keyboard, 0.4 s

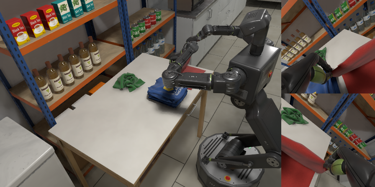R 304 884 1544, -9 99 6, -82 -11 57, 0, tips 12 48 122, 21 44 124, 1 53 128, -13 47 122, -28 49 109. L 166 882 1340, -9 99 6, 82 11 -56, 0, tips 15 -37 124, 21 -53 126, 6 -51 126, -13 -47 121, -28 -49 110. Base. Camera 1872, -6 64 77, 100 10 0

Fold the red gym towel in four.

R> d19 f14 s12 i4 j5 L> d19 f13 s12 i4 j5
